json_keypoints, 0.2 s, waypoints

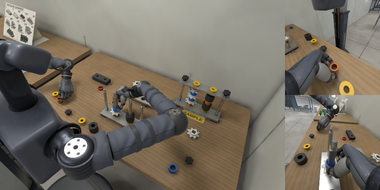R 439 18 91, -47 11 -87, 23 97 0, 21, tips 15 20 124, 16 67 125, 7 45 63, -10 43 56, -22 42 51. L 289 369 26, -46 17 -87, 35 94 0, 16, tips 15 -24 124, 15 -66 125, 7 -44 68, -10 -40 61, -21 -39 55. Camera -29 -520 849, 58 44 -69, 64 -77 4
{"right": {"points": [495.5, 4.2, 195.5, 434.3, -1.9, 90.5, 443.7, 37.7, 90.6], "thumb": [15.2, 20.4, 124.4], "index": [15.6, 67.4, 125.2], "middle": [6.7, 44.9, 62.6], "ring": [-10.0, 43.3, 55.8], "little": [-21.8, 41.7, 51.2]}, "left": {"points": [343.4, 348.2, 131.3, 295.1, 385.5, 26.4, 282.5, 352.1, 26.4], "thumb": [14.8, -24.0, 124.1], "index": [15.3, -65.5, 125.2], "middle": [6.7, -43.9, 68.3], "ring": [-9.8, -39.8, 60.7], "little": [-20.8, -39.1, 54.5]}}

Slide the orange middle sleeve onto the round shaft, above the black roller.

{"right": {"points": [495.7, 4.2, 195.7, 435.8, 5.4, 90.9, 441.8, 30.4, 90.9], "thumb": [15.3, 28.5, 123.4], "index": [15.6, 60.4, 124.2], "middle": [6.8, 44.4, 62.8], "ring": [-10.3, 42.8, 55.9], "little": [-21.1, 40.7, 52.4]}, "left": {"points": [343.1, 347.8, 133.4, 292.6, 378.0, 28.3, 285.2, 358.1, 28.2], "thumb": [15.4, -33.6, 122.2], "index": [16.4, -56.6, 123.1], "middle": [6.7, -43.9, 63.3], "ring": [-9.8, -40.7, 57.4], "little": [-20.9, -40.0, 52.2]}}
